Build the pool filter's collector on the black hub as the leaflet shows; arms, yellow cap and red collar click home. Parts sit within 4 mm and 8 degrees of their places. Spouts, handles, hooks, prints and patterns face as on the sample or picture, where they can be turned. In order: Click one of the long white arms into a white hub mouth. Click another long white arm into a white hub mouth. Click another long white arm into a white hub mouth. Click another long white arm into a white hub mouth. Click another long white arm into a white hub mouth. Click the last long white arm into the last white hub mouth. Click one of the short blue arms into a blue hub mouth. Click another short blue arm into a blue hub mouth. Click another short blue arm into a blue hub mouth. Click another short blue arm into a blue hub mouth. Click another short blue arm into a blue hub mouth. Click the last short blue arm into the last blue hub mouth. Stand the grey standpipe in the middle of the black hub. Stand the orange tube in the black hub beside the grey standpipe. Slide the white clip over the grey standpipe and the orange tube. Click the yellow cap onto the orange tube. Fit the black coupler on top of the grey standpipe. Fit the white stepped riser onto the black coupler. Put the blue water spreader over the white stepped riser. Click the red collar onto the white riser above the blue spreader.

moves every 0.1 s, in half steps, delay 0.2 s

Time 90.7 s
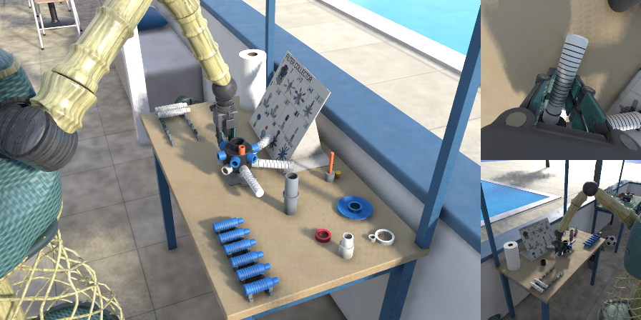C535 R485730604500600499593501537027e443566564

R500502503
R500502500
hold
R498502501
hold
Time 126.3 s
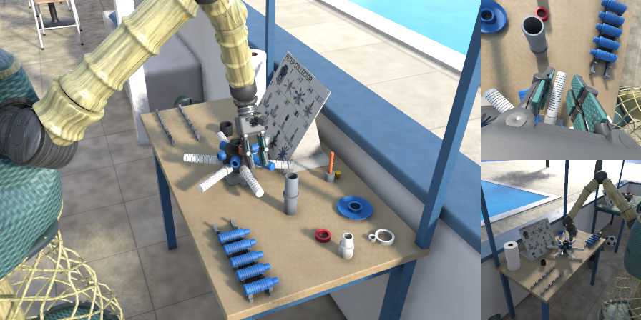C535 R509706538511588454403500477034e481556496

R466512418500574503500
R466512418498574501500e512502431
R467512420498574501500e508500424
R467512420500574500500e502500421
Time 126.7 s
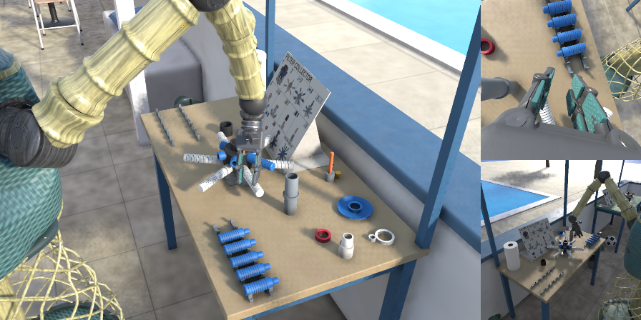C535 R501708520485588456406500533034e484556482

R468510421500572500500e497498418
R471510430498566501500e495498427
R474512440498556501500e494500439
R482522455498542501500e501506459
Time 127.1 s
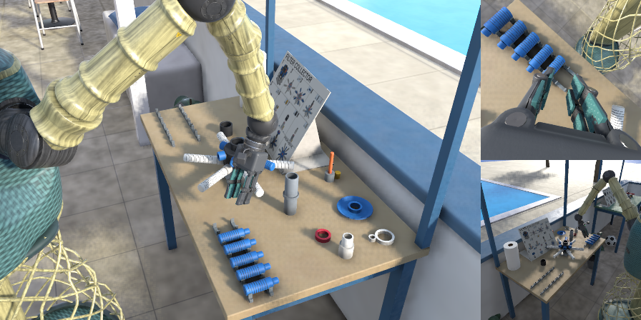C535 R495711504466589468432500574034e484556469

R487532467500530500500e508508493
R493530483499516498500e508506522
R497520497e507504529
R498510501e503504519
